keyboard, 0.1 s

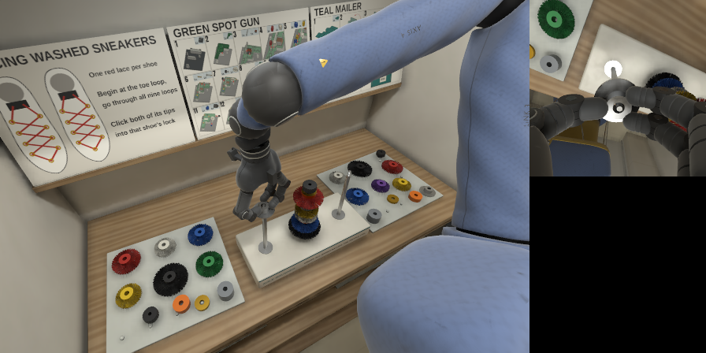R -14 505 426, 6 100 4, 69 -7 72, 16, tips 0 -22 158, 15 17 160, -15 17 160. Base. Camera 1542, -2 68 73, 100 2 0

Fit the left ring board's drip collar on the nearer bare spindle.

> f11 s1 k1 l4 x15
